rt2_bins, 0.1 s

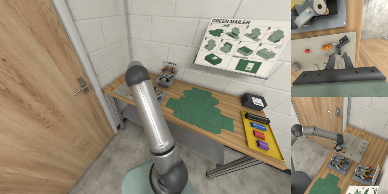R 667 -33 52, 13 12 -98, -62 79 1, 27. Base. Head -21 44. Camera 9 121 627, 67 -26 -69, -36 -93 0

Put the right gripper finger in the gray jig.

0 129 129 127 118 136 131 192 128 128 128 128 128
